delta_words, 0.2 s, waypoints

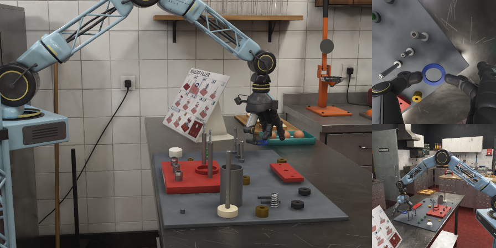R 260 399 1655, 1 100 0, 63 0 77, 48, tips 0 -37 160, 30 107 170, 0 33 160, -30 107 170. Base. Camera 465, 0 20 98, 100 0 0

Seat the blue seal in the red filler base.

R left 20 up 36 near 29 cw 3 close 15t500504498i500492504m500494498r500492504 B500500500
